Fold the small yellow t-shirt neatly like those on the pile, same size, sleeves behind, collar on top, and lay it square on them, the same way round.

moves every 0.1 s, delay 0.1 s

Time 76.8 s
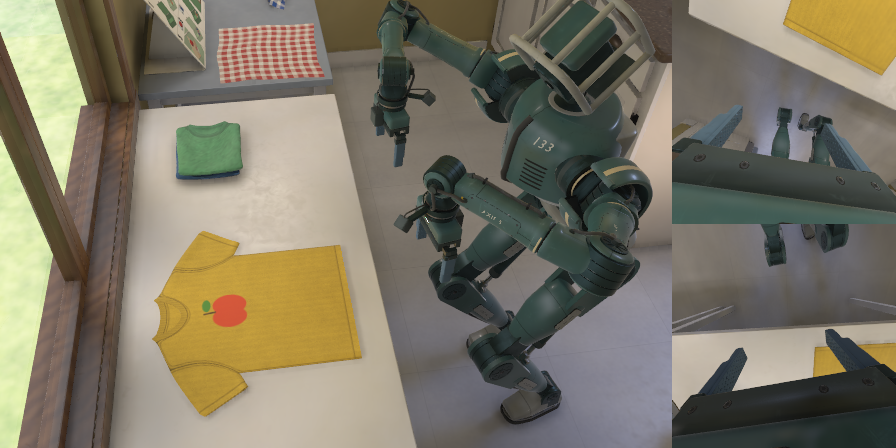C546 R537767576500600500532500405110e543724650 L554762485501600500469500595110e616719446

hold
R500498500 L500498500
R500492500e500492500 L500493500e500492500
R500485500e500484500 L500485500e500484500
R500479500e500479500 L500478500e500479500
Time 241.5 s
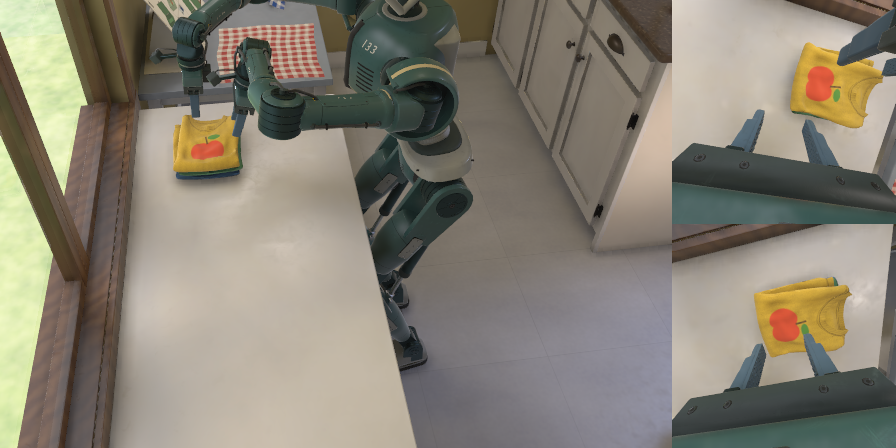C546 R416767616493600499482499598055e451719685 L442769598471596496485499599055e478706530

R515486506500499498500 L514489479500500495500
R516487507500498498511 L515489479500500494511
R517488507500498498500 L515490478500500495500
R518488507500498498510 L514490477500500495510
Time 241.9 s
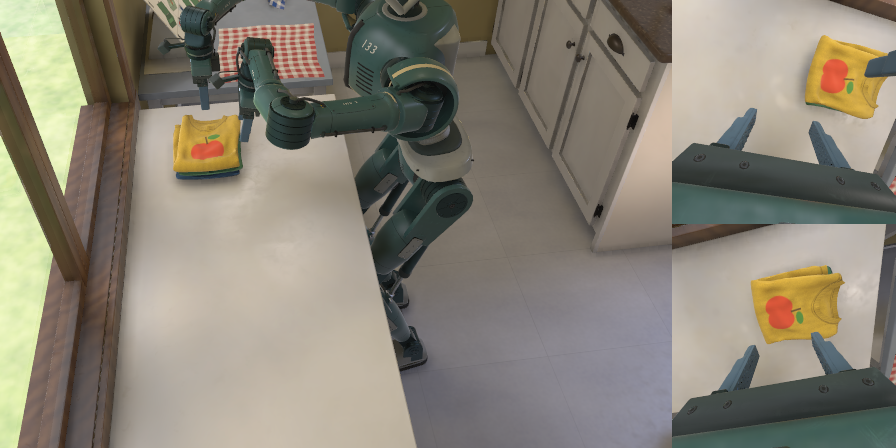C546 R422762619496600499480500598075e452716689 L449764589478598497485500599075e483704521

R519487508500497498500 L514490477500500495500
R520487509500497499510 L515490477500500495510e517495478
R522488509500498499500 L516490476501500495500e519495478
R523488509501498498509 L516490475501499495509
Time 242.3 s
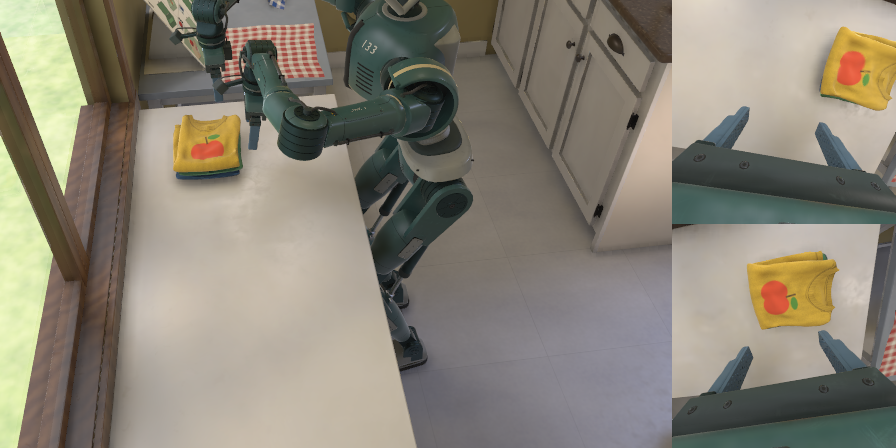C546 R431756623497600499476500597093e453714695 L455760579485599498486500599093e490703512

R522489508501498498500 L515491475500500495500
R521490508500498498506 L514492477500500495505
R519491508500498499500 L512493480500500496500
R516493507500498499500 L511494483500500497503
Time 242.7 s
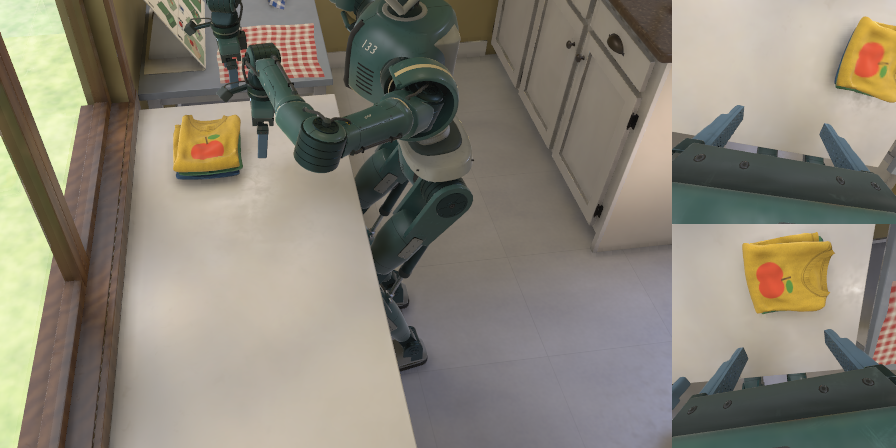C546 R441751628499600500473500596108e456712701 L462756568492600499485500599107e500703501

R512495504 L508496487500500497500
R508496503 L505497491
R504498502 L503499496
hold
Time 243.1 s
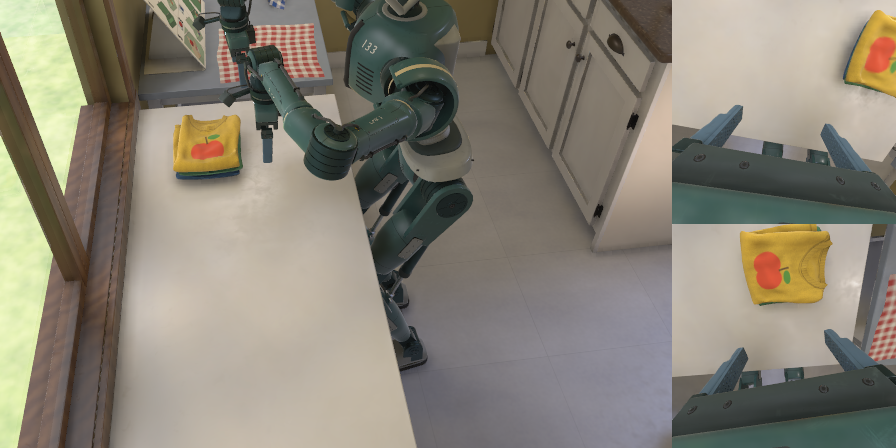C546 R445750629499600500472500596108e457712702 L465755564495600499485500599110e503703499

R500500500 L500500500
hold
hold
hold
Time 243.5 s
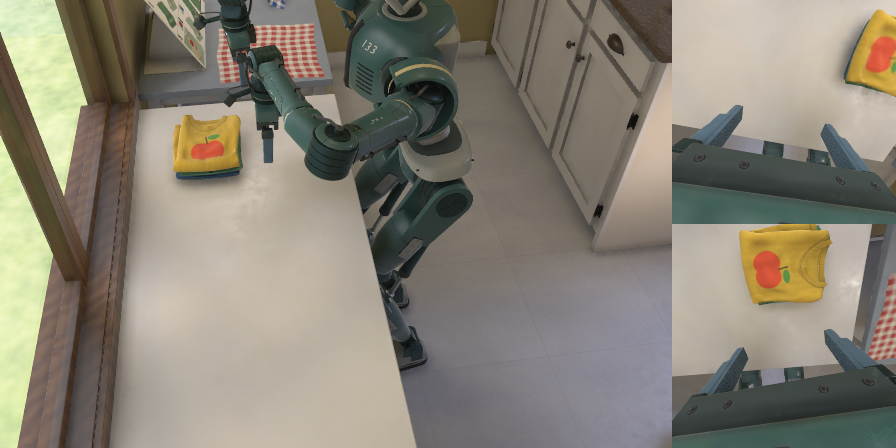C546 R445750629500600500472500596108e457712702 L465755564495600499485500599110e503703499

hold
hold
hold
hold
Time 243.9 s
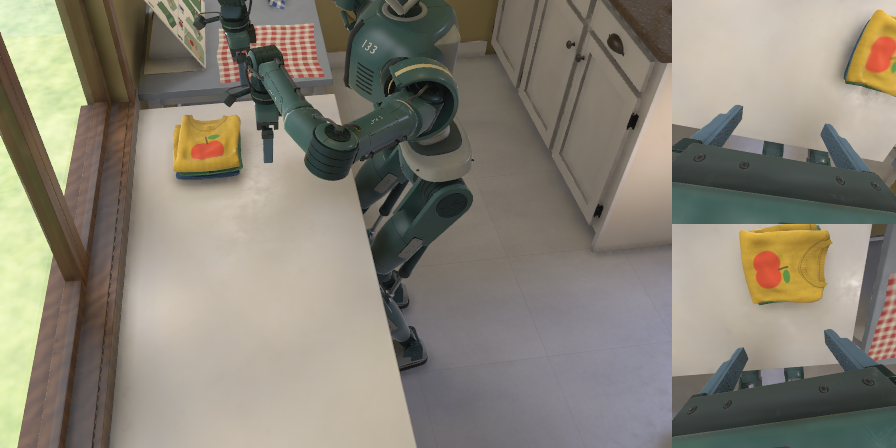C546 R445750629500600500472500596108e457712702 L465755564495600499485500599110e503703499

done
